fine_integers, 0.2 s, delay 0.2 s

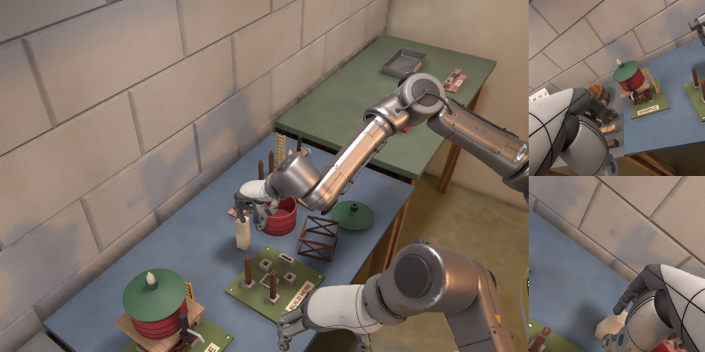R 785 -67 161, 3 -1 -100, 93 -36 4, 17, tips 15 28 134, 16 74 135, 7 46 80, -11 43 71. L 556 302 330, 0 0 -100, -100 0 0, 104, tips 9 10 133, 25 -112 135, 6 -113 135, -11 -113 131. Base. Camera 558 683 969, 19 -74 -64, -97 -24 -1
78508,-6741,16085,25685,17586,342,1669,1477,2751,13415,1640,7440,13519,657,4640,8015,-1055,4340,7116,55611,30179,33016,22215,-22190,-19,10370,876,995,13308,2488,-11244,13485,650,-11258,13531,-1133,-11320,13130,0,0,0

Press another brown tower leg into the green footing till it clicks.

80282,-17131,16007,25711,17606,194,1670,1501,2759,13418,1653,7363,13589,649,4664,8053,-1056,4373,7043,55608,30192,33012,22223,-22190,-29,10370,876,995,13308,2488,-11244,13485,650,-11258,13531,-1133,-11320,13130,4,4,0
